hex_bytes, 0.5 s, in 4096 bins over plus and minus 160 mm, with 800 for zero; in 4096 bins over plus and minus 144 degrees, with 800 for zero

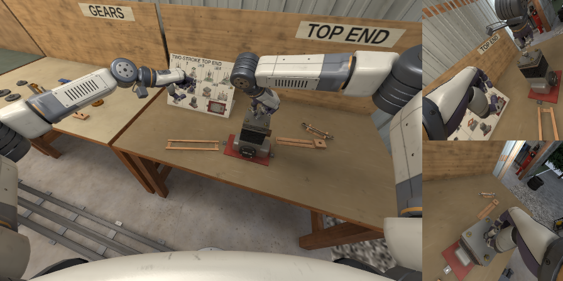R 190 387 463, -2 99 17, 99 0 11, 8, tips 13 29 124, 16 60 125, 6 45 62, -10 43 56, -22 42 51. L -84 340 513, 45 87 22, -78 50 -39, 10, tips 18 -29 106, 18 -65 108, 6 -44 74, -10 -40 66, -21 -39 59. Base. Head 0 50. Camera 632, 0 77 64, 100 0 0

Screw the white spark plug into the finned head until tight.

7FB8017FC7FA803811C8D80571681E7F08D181B8017F28398027EE8377F780581E800800800800800800E40800800800800800800800800800800800800800800800800800800800800
